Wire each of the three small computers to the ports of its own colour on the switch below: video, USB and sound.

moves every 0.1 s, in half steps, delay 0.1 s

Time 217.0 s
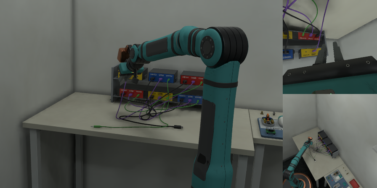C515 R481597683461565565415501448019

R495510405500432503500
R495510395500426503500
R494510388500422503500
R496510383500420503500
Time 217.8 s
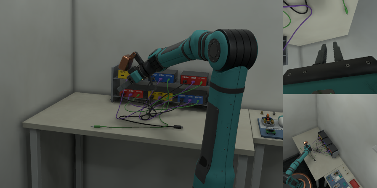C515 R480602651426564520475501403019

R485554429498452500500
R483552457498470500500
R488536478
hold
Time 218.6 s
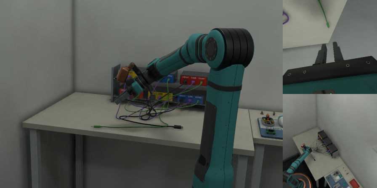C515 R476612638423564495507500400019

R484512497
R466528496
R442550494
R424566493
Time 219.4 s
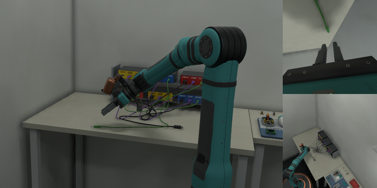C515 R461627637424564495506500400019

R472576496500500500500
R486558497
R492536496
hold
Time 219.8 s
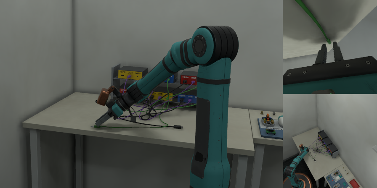C515 R456638636424564495506500400019

R500504498
hold
R502500498500500500480
R500498498
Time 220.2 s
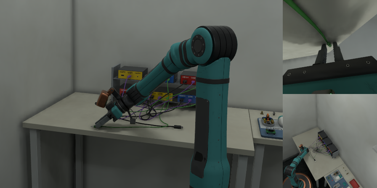C515 R456640636424564495506500400015

hold
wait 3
R502476498
R504450502500506500500
R509410517502522500500
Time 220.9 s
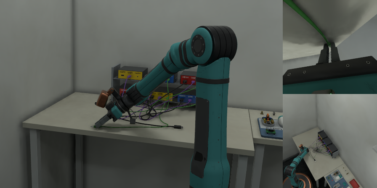C515 R455640636424564495506500400008

R514378533502540500500
R521356549502558500500
R527350561502570500500
R536362577502576502500
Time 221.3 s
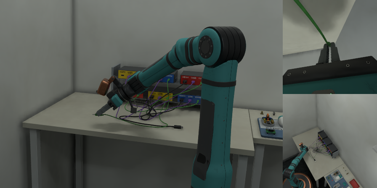C515 R457624640424565507490500401008

R543382591502580502500
R552412608501582502500
R559434618503582501500
R559452618503576501500
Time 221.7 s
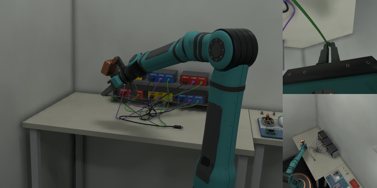C515 R463606654434565537451499413008

R559462613503572500500
R558468608503568500500
R558470604503566500500
R558472604503566500500
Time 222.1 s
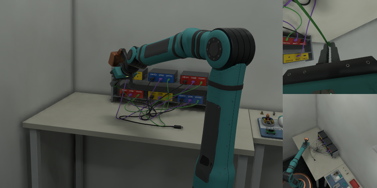C515 R472599671453565559421499438008

R561470607503570499500
R567470611503574499500
R572468618503578499500
R573468620503580499500
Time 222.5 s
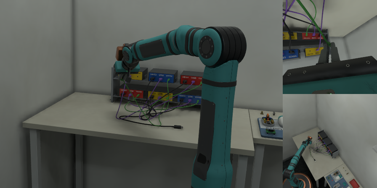C515 R481595688477565572405499470008

R572478623502576498500
R570494624504570498500
R558522614504552498500
R543548598
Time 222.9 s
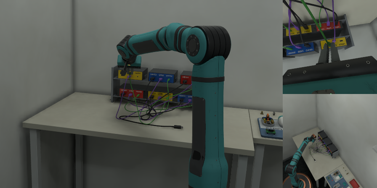C515 R491592707507565576400499509008

R531556576
R522550559
R514534536500502500500
hold
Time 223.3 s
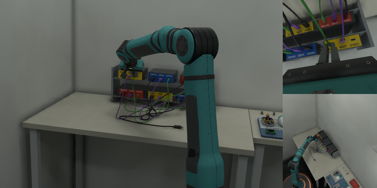C515 R497599721517564575403500523008

hold
hold
hold
R501496504498500500500
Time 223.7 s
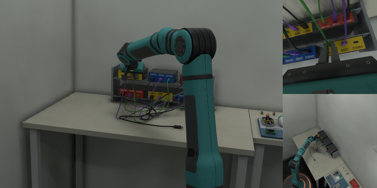C515 R498602723517564575403500523008

R502496508494500501500
R503496512
R505494513
R505496513
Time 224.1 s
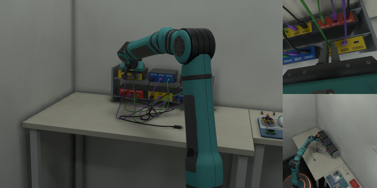C515 R498602725517566573403500523008

R505496513
R505498513
R503496514
R504498516
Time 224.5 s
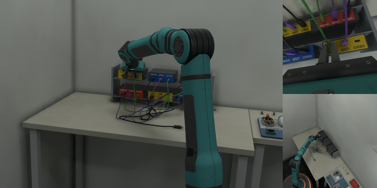C515 R498601727517566573403500523008

R504496516
R506498517
R506498517
R507498519
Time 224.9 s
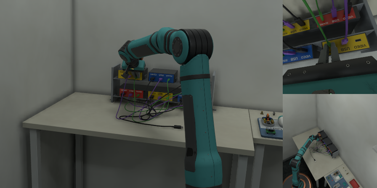C515 R499601729517567572403500523008

R507498519
R507498519
R504498518
R502498510
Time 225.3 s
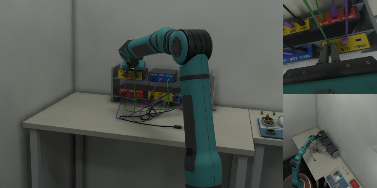C515 R499601729517568572403500523008

R500498502
R502498500
hold
R502498501
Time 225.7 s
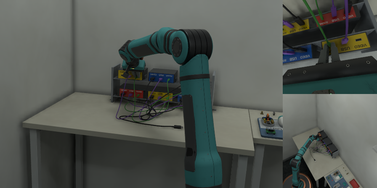C515 R499601729517567572403500523008

hold
hold
R501496498500500500500
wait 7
R501496498500500500511
hold
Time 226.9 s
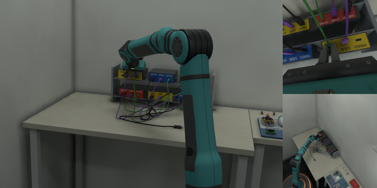C515 R499601729517567572403500523008

hold
hold
R501494494
R497488480504500499500
R493480461
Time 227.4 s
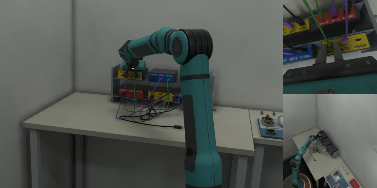C515 R499601729517567572403500523019

R489468435506500499500
R483462411
R479460384504502499500
R482466364502510501511
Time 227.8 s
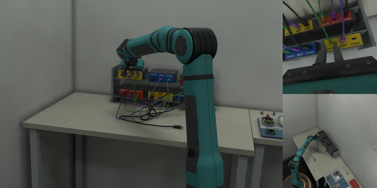C515 R497597719518565574403500523019

R503476357498528500500
R527488361495548503500
R547500374490564503500
R559506385489572506500
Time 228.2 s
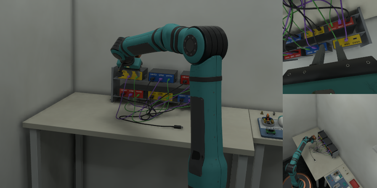C515 R497594698528565570407499538030

R563508392489576505500
R566508395491578505500
R564508394492580506500
R564508395493580507500
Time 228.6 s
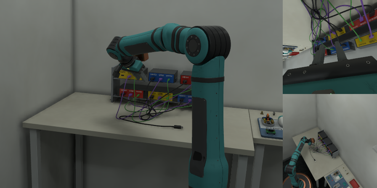C515 R507595682550570551429499570030

R561508394492580509500
R560510395493580510500
R559514395494578510500
R559524397494576508500
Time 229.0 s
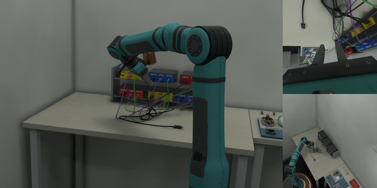C515 R516597666562574525464499593030

R561542404495572509500
R560558415496566509500
R550560436499552508500
R538552453500536506500
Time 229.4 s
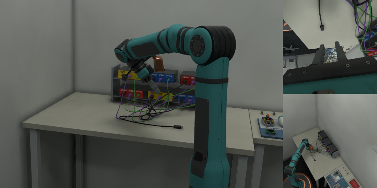C515 R525604651563577500500500600030

R523534473498520504500
R511516485498510502500
R505506493
R502500496500502500500
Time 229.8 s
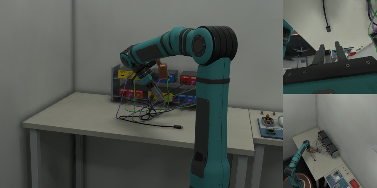C515 R528609647561579492512500599030

R502498498
hold
R506502497
R518516496500502500500
R535534493500502498500
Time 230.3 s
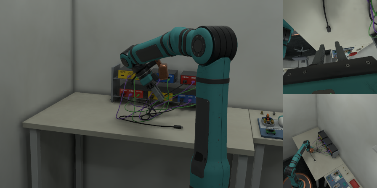C515 R529610647561579492513500599030

R557558491500504498500
R573576488499504496500
R581588485499506496500
R579592486
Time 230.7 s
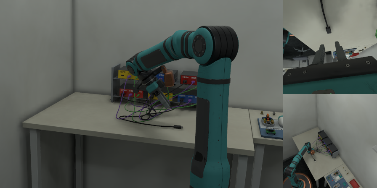C515 R537619646562578490515500599030

R565594488502504498500
R547592490502502498500
R529578493
R517560495
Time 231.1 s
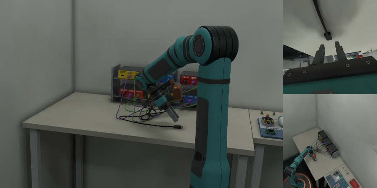C515 R547634645563577489517500599030

R510536496
hold
hold
hold
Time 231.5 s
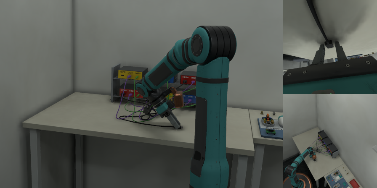C515 R548640644563577489517500599030

R502498498500500500469
hold
hold
hold
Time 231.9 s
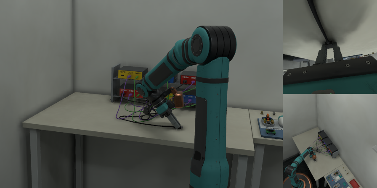C515 R548640644564576489517500599018

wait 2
R498476498500496500500
R492452501500490500500
R479418506500478500500
R459396512500466500500
R432390521500450500500
